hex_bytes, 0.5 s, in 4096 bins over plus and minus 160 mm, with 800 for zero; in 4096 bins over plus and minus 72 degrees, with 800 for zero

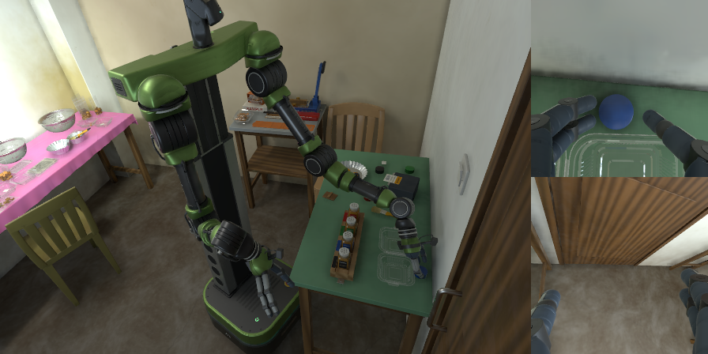R -50 850 550, 44 72 -54, -36 -41 -84, 126, tips 0 -75 146, 12 74 147, -12 74 147. L 441 1046 758, 38 91 -14, -34 0 -94, 50, tips 0 34 145, 12 -33 147, -12 -33 147. Base. Camera 1091, -7 61 79, 99 11 0

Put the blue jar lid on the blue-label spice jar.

8008008008008008000008008008008008008008008008007B78008CF800800800978800800800800800800800800800800800800
